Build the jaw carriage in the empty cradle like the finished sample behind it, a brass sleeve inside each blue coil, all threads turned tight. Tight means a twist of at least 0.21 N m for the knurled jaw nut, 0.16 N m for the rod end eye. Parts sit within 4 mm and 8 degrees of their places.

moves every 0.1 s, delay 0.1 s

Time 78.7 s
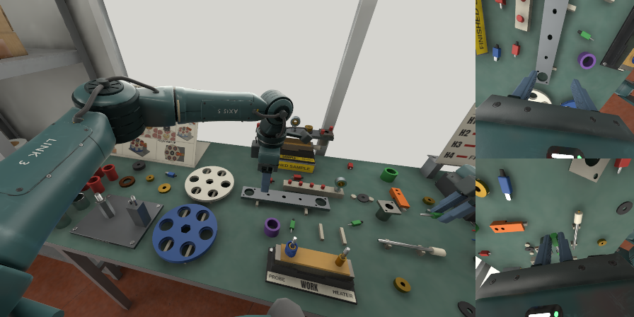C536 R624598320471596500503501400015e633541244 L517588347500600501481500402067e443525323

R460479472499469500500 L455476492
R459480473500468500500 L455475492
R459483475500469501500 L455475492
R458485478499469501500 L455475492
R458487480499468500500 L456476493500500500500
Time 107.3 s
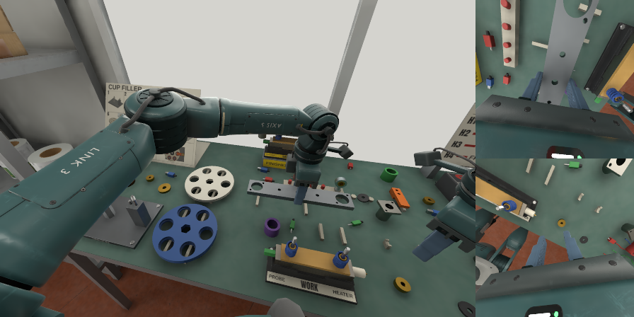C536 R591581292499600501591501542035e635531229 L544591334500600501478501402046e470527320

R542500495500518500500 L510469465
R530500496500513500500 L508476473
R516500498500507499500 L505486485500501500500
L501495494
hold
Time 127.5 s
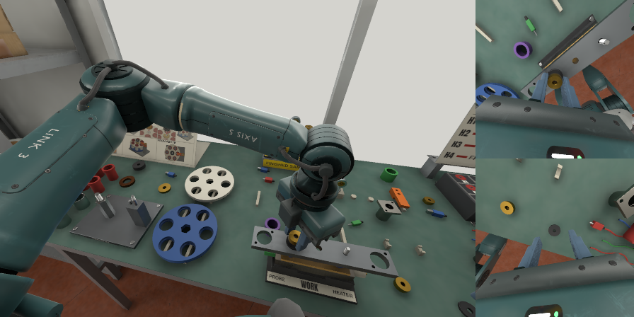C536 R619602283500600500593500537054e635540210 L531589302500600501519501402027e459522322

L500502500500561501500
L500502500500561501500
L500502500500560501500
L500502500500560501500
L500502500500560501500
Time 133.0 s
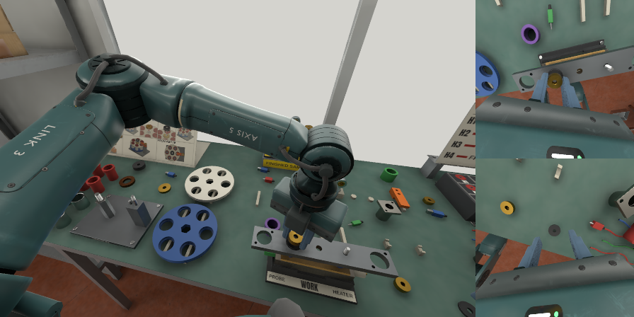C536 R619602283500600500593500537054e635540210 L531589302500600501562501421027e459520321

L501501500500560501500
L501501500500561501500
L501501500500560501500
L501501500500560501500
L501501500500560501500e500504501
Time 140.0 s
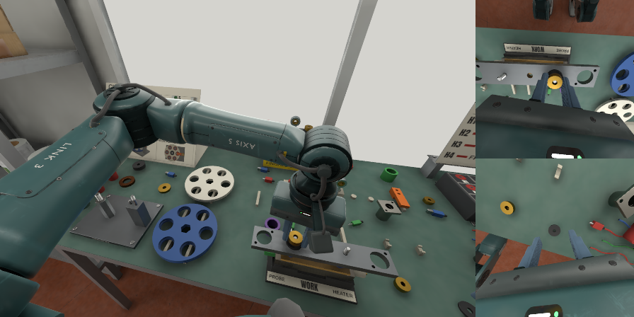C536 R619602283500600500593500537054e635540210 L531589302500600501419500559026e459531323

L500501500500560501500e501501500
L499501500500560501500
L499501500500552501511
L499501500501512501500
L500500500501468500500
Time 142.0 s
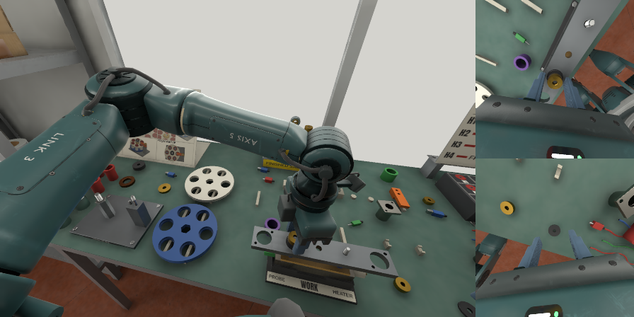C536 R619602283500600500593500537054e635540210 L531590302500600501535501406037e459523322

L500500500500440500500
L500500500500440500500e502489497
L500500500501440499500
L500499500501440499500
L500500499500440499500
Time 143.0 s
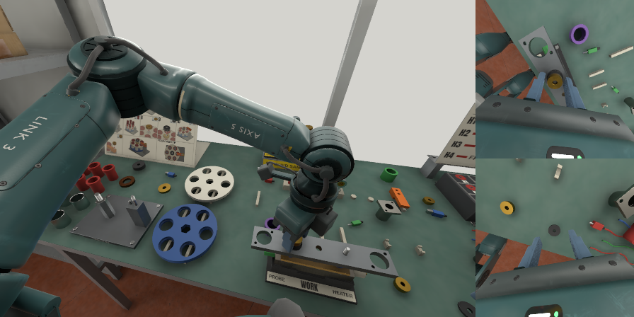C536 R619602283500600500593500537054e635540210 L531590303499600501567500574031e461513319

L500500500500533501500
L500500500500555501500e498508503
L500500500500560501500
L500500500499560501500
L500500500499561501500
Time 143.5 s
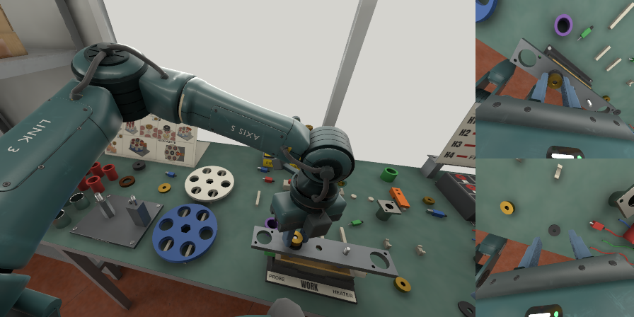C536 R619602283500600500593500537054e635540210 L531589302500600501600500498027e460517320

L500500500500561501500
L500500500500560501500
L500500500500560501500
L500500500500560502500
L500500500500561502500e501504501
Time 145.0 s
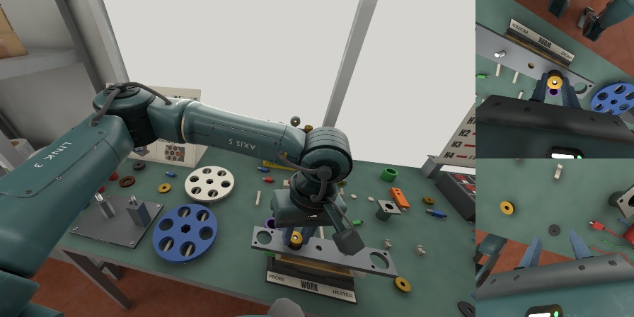C536 R619602283500600500593500537054e635540210 L531590302500600501404500529027e459529323

L500501500500560502500
L500501500500561502500
L500501500500561502500
L500501500500560501500
L500501500500556501500
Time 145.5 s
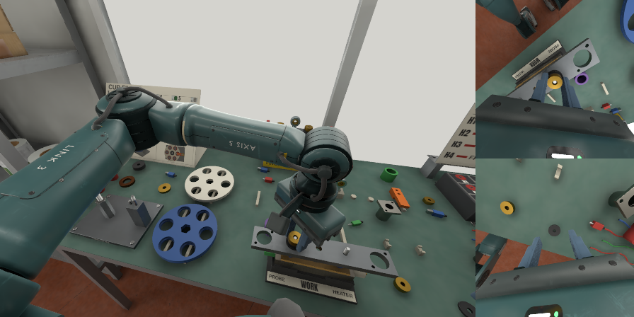C536 R619602283500600500593500537054e635540210 L531590302500600501483499599027e459532323

L500501500500536501500
hold
L500500500501502500500
hold
hold
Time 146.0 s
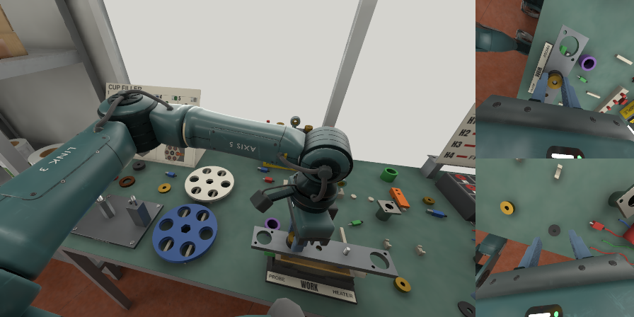C536 R619602283500600500593500537054e635540210 L531590302500600501504499600027e459533323

L500500500501475500510
L500500500501451500500
L500500500501441499500
L500500500501440499500e500492499
L500500501500440499500
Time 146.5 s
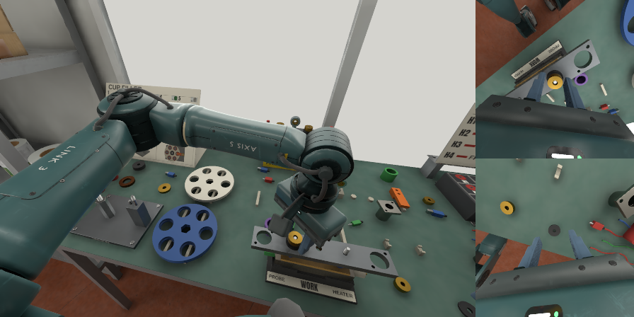C536 R619602283500600500593500537054e635540210 L531590302499600501425498566037e459531323

L500500500500439499500
L500500500500440499500
L500500500500440499500
L500500500500439499500
L500500500500440500500
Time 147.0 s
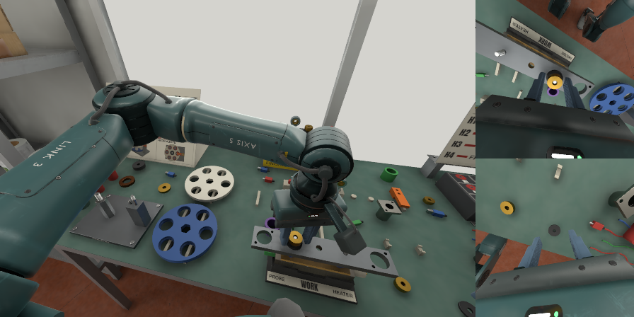C536 R619602283500600500593500537054e635540210 L531590302499600501407500462037e459528323

L500500500500440500500e500492499
L500500500500440499500
L500500500501440499500
L500500500501440499500
L500500500500440499500
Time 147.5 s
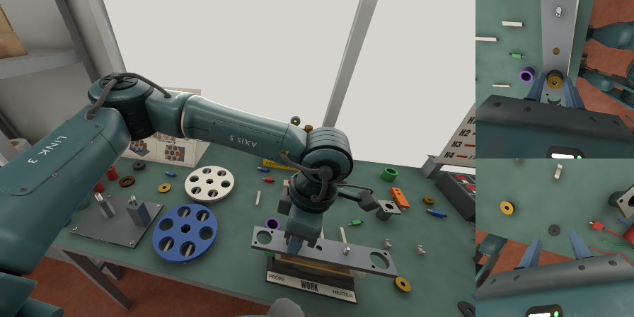C536 R619602283500600500593500537054e635540210 L531590302500600501491501400037e459525322

L500500500500440499500
L500500500500440500500e501490498
L500500499500440500500
L500499500501439499500
L500500500500439499500
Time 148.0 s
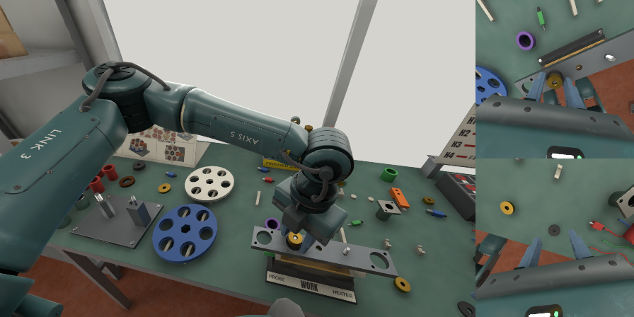C536 R619602283500600500593500537054e635540210 L531590302499600501585501447037e460521321

L500500500500440499500
L500500500500439499500
L500500500500440500500e503488496
L500500500500440500500
L500500500500440500500
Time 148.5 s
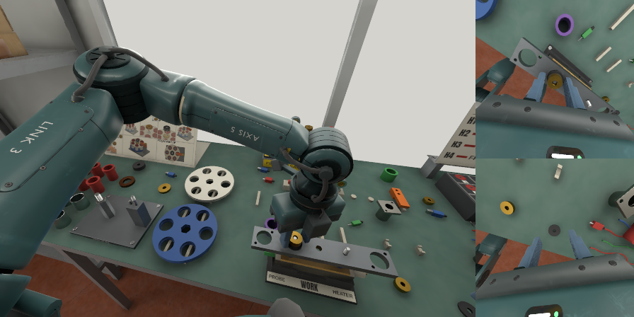C536 R619602283500600500593500537054e635540210 L531590302499600501585500552037e460516320

L500500499500447499463
L500500500500488500500
L500500500500531500500
L500500500500553501500
L500500500500558501500
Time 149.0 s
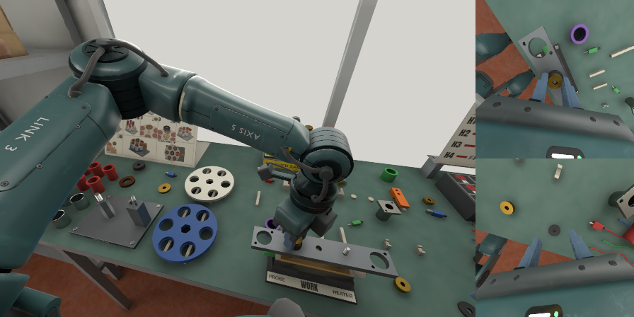C536 R619602283500600500593500537054e635540210 L531590302499600501590500543026e460516320

L500500500500558501500
L500500500500558501500
L500500500499558501500
L500500500499557501500
L500500500500558501500
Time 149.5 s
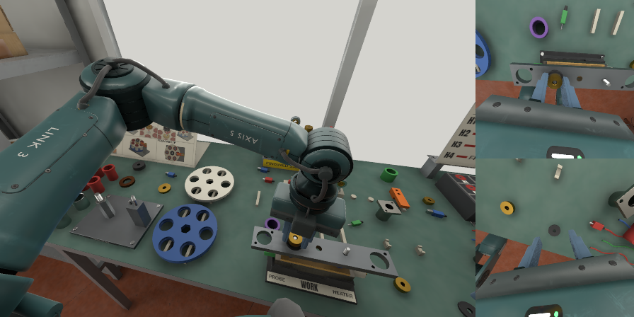C536 R619602283500600500593500537054e635540210 L531590302499600501582501442026e459522321

L500500500500558501500
L500500500500558501500e500504501
L500500500500558501500
L500500500500558501500
L500500500500558501500
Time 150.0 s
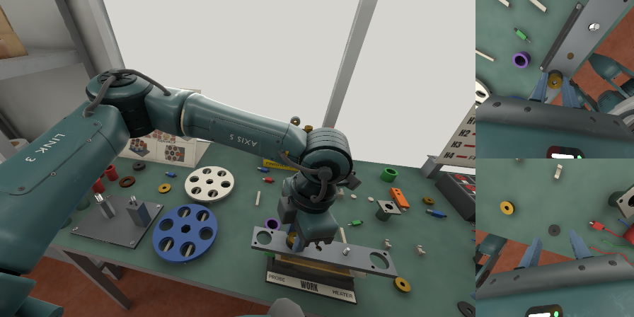C536 R619603283500600500593500537054e635540210 L531590302499600501490501400026e459525322

L500500500500558501500
L500500500500558501500
L500500500500557501500
L500500500499558501500
L500500500499558501500
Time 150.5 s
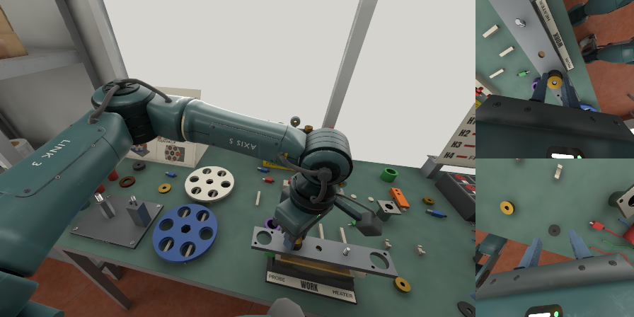C536 R619603283500600500593500537054e635540210 L531590302500600501409500459026e459529323

L500500500500558501500
L500500500500559501500
R500501499 L500500500500559502500
R500509495 L500500500500559502500e501501500
R501519491 L500500500500559501500
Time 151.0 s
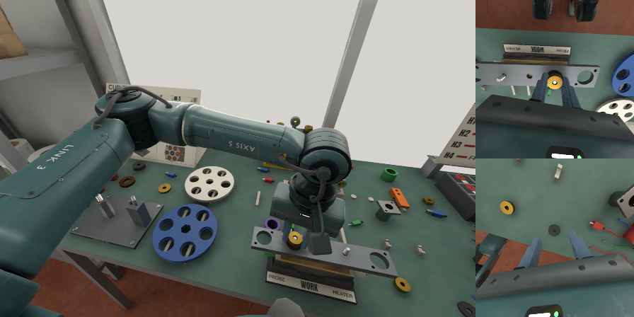C536 R619605282500600500593500537054e635540209 L531590302500600501425499567027e459531323

R501528493 L500501500500560501500
R500532496 L500501500500557501500
R500528499 L500501500500544501500
R500520500 L499500500500529501500
R500510501 L499500500500515500500
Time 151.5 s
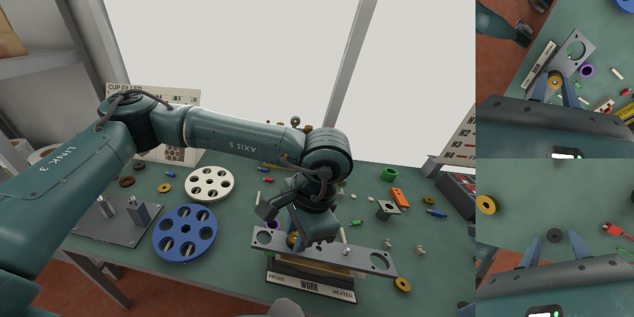C536 R619618280500600500593500537054e635541210 L531590302499600501493499600027e459533323

hold
hold
hold
R500500500500501500460 L500500500500506501500
R500500500500501500460 L500500500500510501500
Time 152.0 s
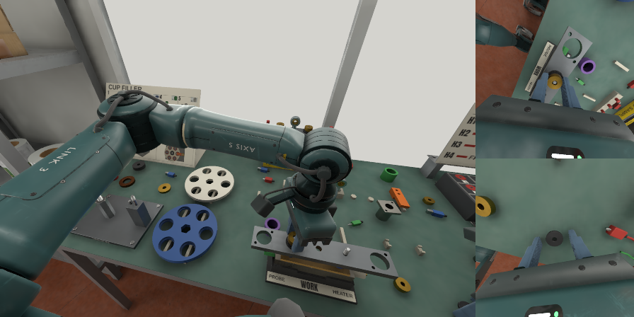C536 R620618280500600500593500536048e635541210 L531590302499600501498499600027e459533323

R500500500500500500460 L500500500501507500500
R500500500500500500461
L500500500500501500500
hold
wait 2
L500500500500500500513
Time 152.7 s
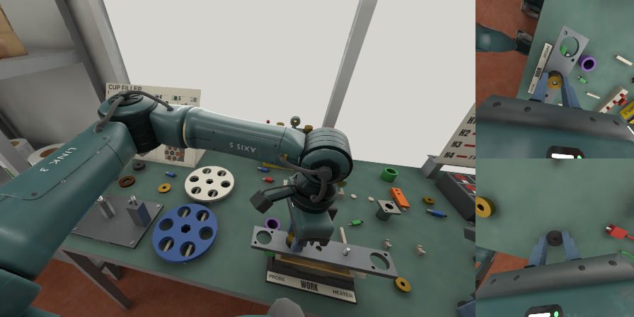C536 R620618280500600500593500536030e635541210 L531590302499600501504499600026e459533323

hold
hold
hold
hold
hold
L500500500500492500500
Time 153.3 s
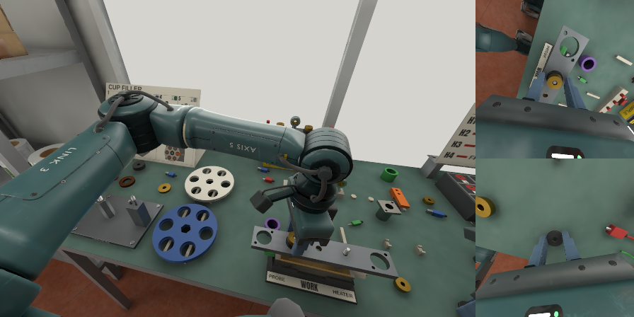C536 R620618280500600500593500536030e635541210 L531590302499600501503499600039e459533323

L500500500500484500461
L500500500500487500500
hold
hold
hold
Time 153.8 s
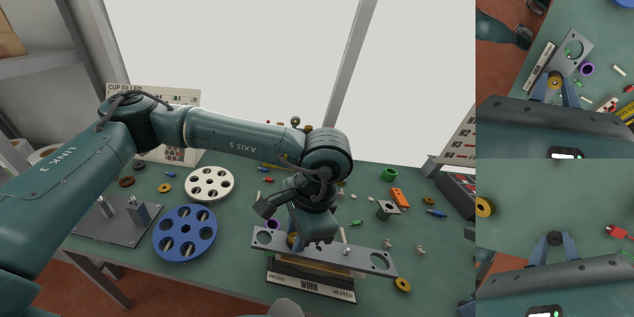C536 R620618280500600500593500536030e635541210 L531590302499600501488499599027e459533323

L500500500500504500500
L500500500500508500500
L500500500500510500500
L500500500501509500500
L500500500501506500500
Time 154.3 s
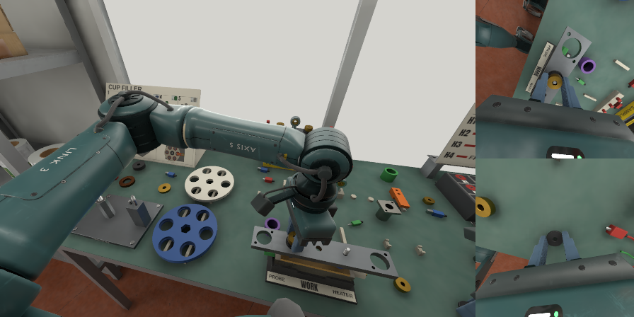C536 R620618280500600500593500536030e635541210 L531590302499600501501499600026e459533323

hold
L500500500500501500500
hold
hold
L500500500500500500513
hold
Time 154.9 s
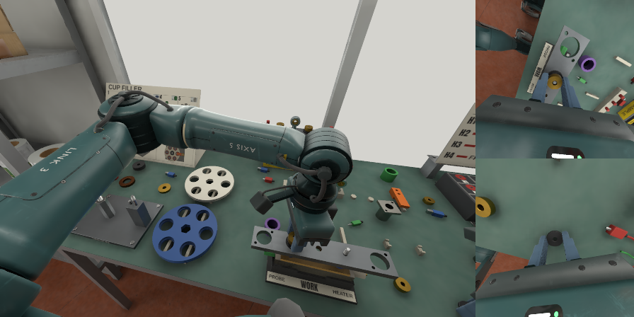C536 R620618280500600500593500536030e635541210 L531590302499600501502499600029e459533323

hold
hold
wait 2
L500500500500491500500
L500500500500484500461
L500500500500488500500
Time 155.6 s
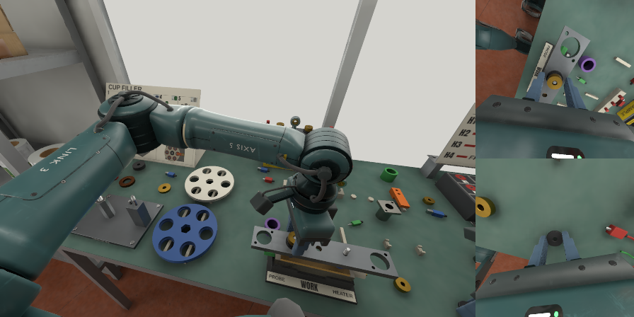C536 R620618280500600500593500536030e635541210 L531590302499600501490499600039e459533323

L500500500500495500500
hold
L500500500500500500500
L500500500500504500500
L500500500500508500500
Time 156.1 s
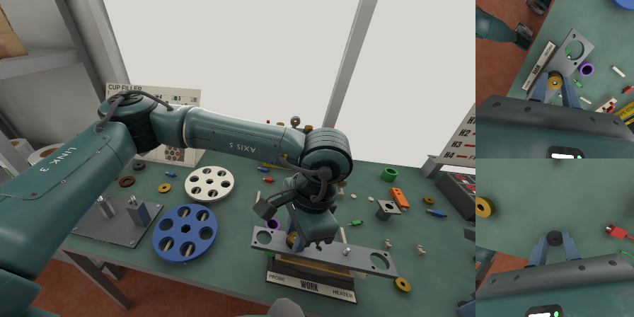C536 R620618280500600500593500536030e635541210 L531590302499600501487499599027e459533323

L500500500500510500500
L500500500500509500500
L500500500500506500500
hold
hold
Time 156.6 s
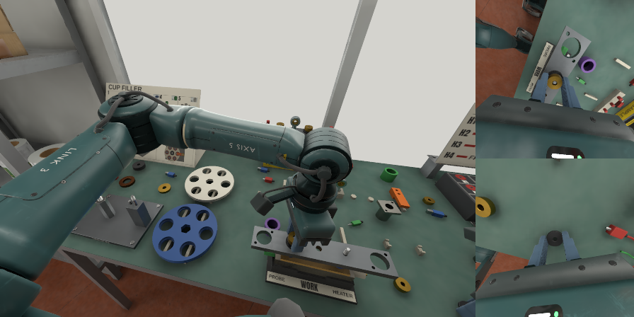C536 R620618280500600500593500536030e635541210 L531590302499600501500499600026e459533323

L500500500501500500513
hold
hold
hold
hold
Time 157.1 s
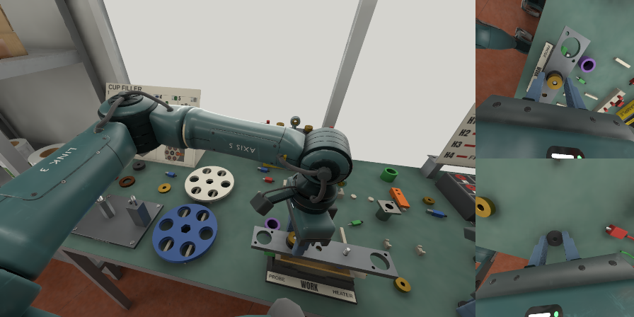C536 R620618280500600500593500536030e635541210 L531590302499600501500499600039e459533323

hold
L500500500500491500500
L500500500500484500461e499496500
L500500500500488500500
hold
L500501500500499500500
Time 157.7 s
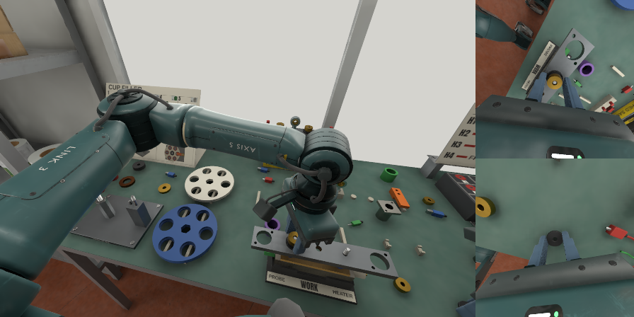C536 R620619280500600500593500536030e635541210 L531590302499600501485499599027e459532323

L500501500500500500500
L500501500500503500500
L500501500500507500500
L500500500500510500500
L500500500500510500500
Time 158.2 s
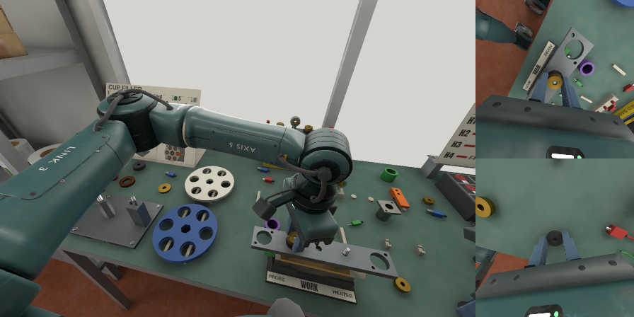C536 R620619280500600500593500536030e635541210 L531590302500600501492499600027e459532323

L500500500500507500500
hold
hold
L500500500500503501500
L500500500500506501500
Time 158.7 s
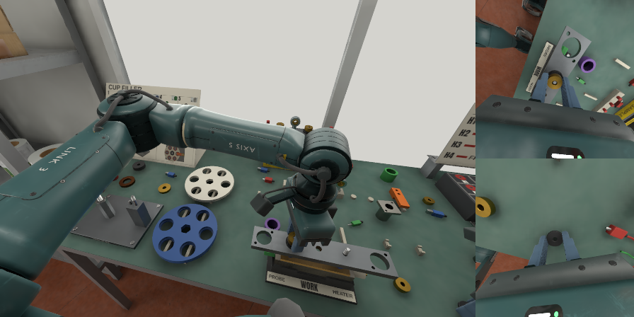C536 R620619280500600500593500536030e635541210 L531590302499600501500499600026e459532323

L500500500500505500500
hold
hold
L500500500500501500512
hold
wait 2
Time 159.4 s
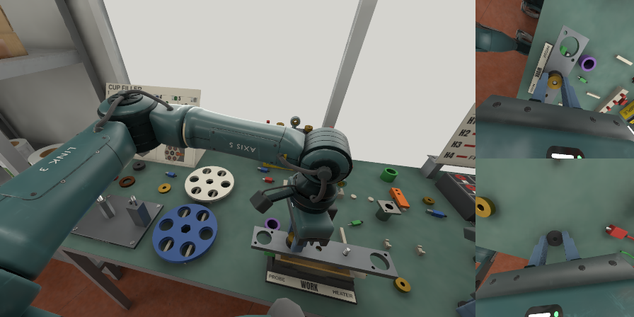C536 R620619280500600500593500536030e635541210 L531590302499600501504499600026e459533323

hold
hold
hold
hold
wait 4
R500486499 L499486501500498500500
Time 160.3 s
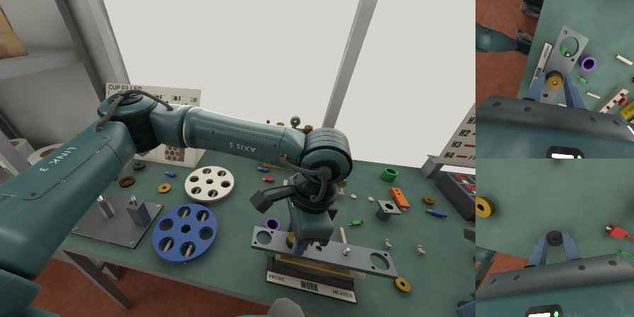C536 R619618280500600500593500536030e635541210 L531590302499600501504499600038e459533323

R498472500500499500500 L495473502500495500500
R490461503500495500500 L484474504500485500500
R480458506500491500500 L473485507500474500500
R468461511500486500500 L468494510500469500500
R460467514500482500500 L467498510500468500500
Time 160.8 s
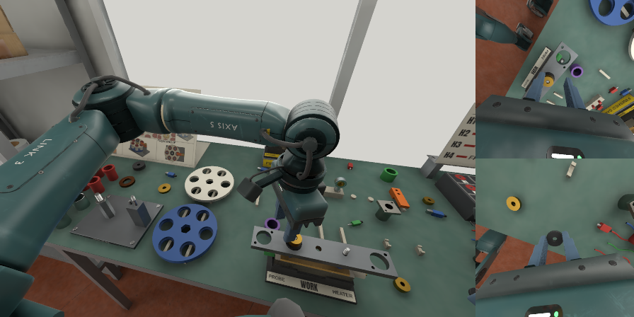C536 R610598284500600501586500550030e635539211 L520580306499600501466499594038e448527324

R455472515500480500500e502487535 L466500510500467500500e463497498
R453475515500480500500 L467501510500467500500e464495496
R452478516500479500500 L467501510500468500500
R451482517500478500500 L467501510500468500500
R450487517500477500500 L467501510500468500500
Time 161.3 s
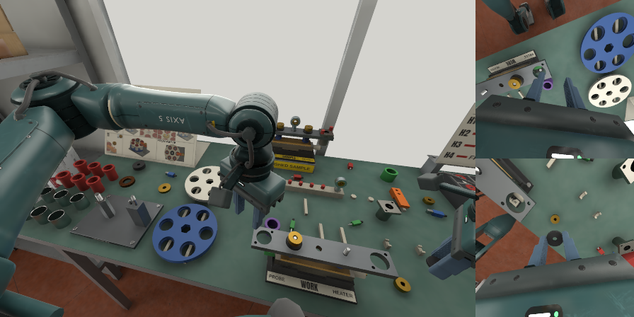C536 R587587291500600500564500577030e635531233 L504581311499600501422499563038e429526321

R448491517500477501500 L467501510500468500500
R448495518500477501500e481485552 L467501510500468500500
R450499518500478500500e477486551 L467501510500467500500
R457502515500481500500e477491543 L467501510500467500500
R467503511500486501500e481496531 L467500509500468500500
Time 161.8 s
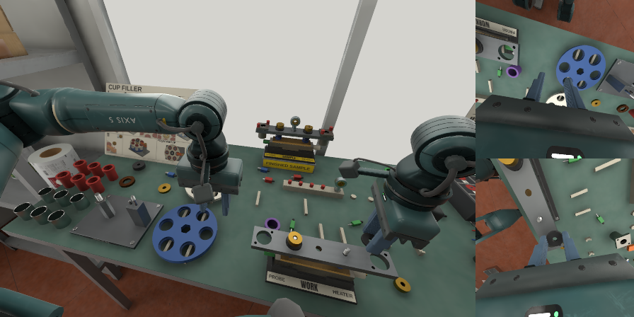C536 R559585301500600500526500597030e624524260 L484581317500600500400500502038e411527314

R482502506500492501500 L468500509500468500500
R494500502 L469500509500470500500
L474501508500475500500
L481500506500481500500e484498487
L490500503500489500500e492498493
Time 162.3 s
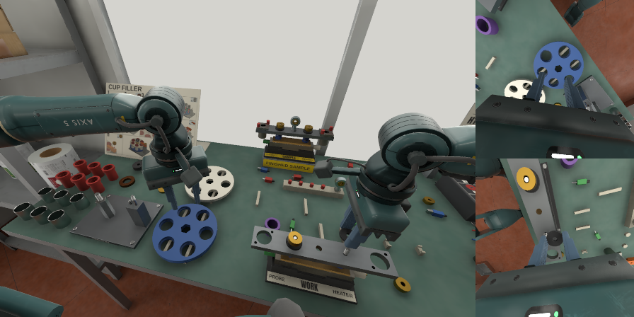C536 R556585302499600500522501598030e622524264 L472581321500600500409500459038e397528306

R500500500 L497500501
hold
hold
hold
R499501494
R497502489
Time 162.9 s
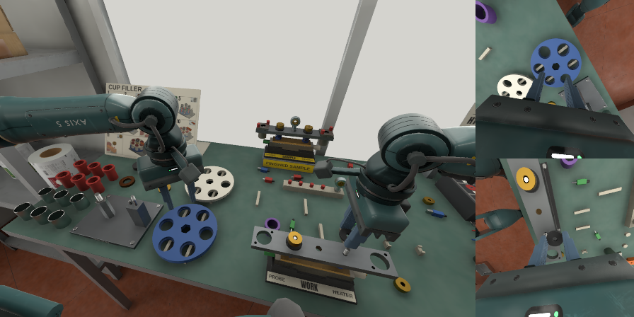C536 R556586302499600500522501598030e622524264 L471581321500600500410500456038e397528305

R497502488501500499500
R497502489
R498503493
R499505498
R500509500
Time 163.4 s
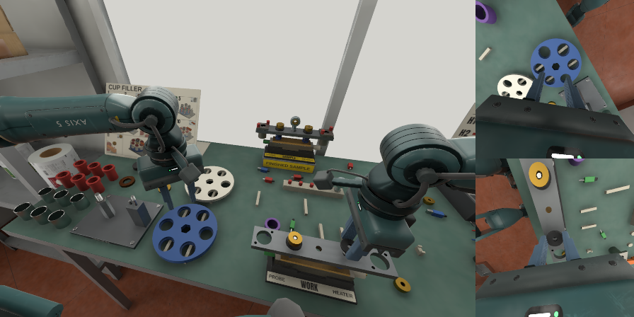C536 R555587297500600501522499598030e622525264 L471581321500600500410500456038e397528305

R500511500
R500512500
R500511500
hold
R500502500
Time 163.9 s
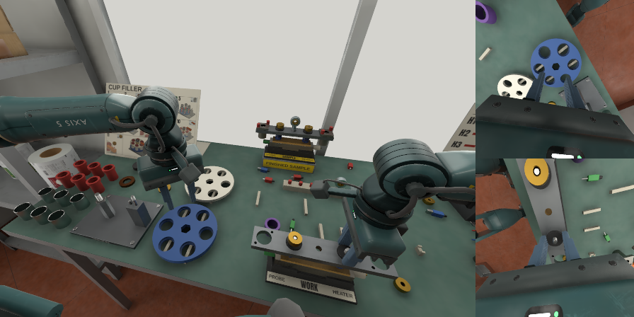C536 R555592297500600500522499598030e622527265 L471581321500600500410500456038e397528305

hold
hold
R500501500500500500514
hold
hold
hold
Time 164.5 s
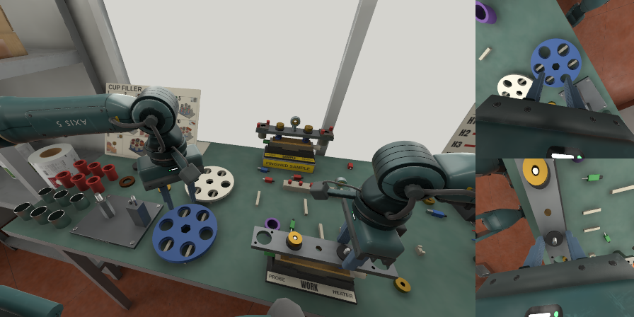C536 R555593297500600500522500598044e622527264 L471581321500600500410500456038e397528305

hold
hold
R500493500
R500486500
R500483500
R500485500
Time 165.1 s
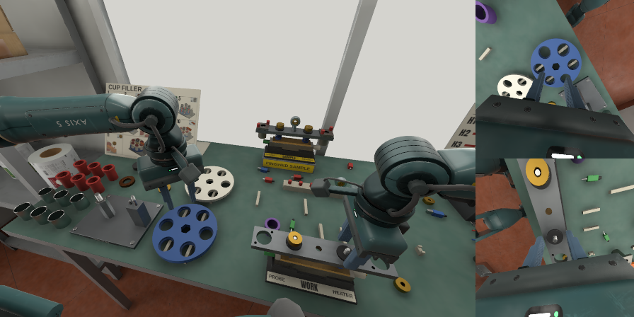C536 R555589297500600501522499598044e622525264 L471581321500600500410500456038e397528305

R500491500
hold
R500500500
hold
B500500499
B502502492
B506504478
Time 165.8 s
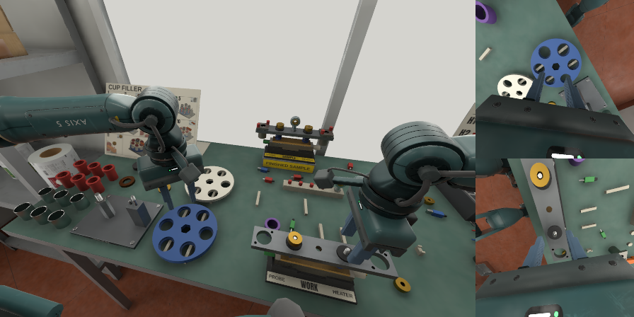C536 R555586297500600501522499598044e622524264 L471581321500600500410500456038e397528305

B510507462
B513510448
B516512437
B518514431
B519514428
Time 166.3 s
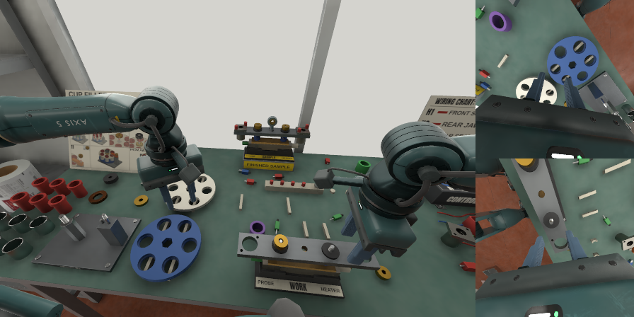C536 R555586297500600501522499598044e622524264 L471581321500600500410500456038e397528305

B519514429
B517512434
B515510444
B512508455
B508506470
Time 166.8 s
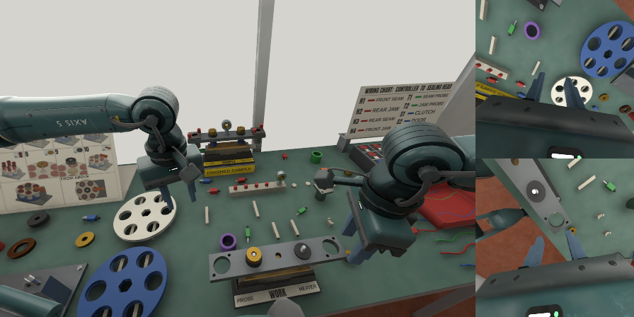C536 R555586297500600501522499598044e622524262 L471581321500600500410500456038e397528307

B503503486
hold
hold
hold
hold
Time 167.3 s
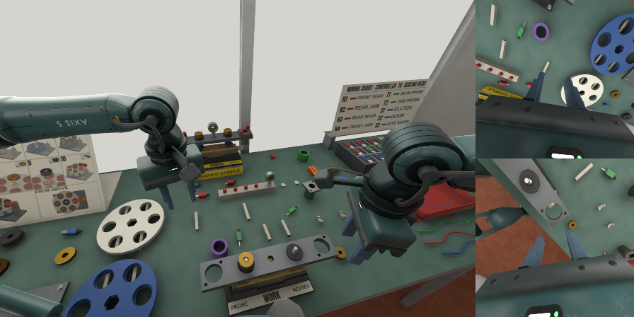C536 R555586297500600501522499598044e622524264 L471581321500600500410500456038e397528305

R505507508500495500504 L503501503500492500497
R512516517500490500500 L507502506500483500497
R518524526500485500500 L511503509500476500500
R520528529500483500500 L513503510500471500500
R515529522500488500500 L513503511500469500500
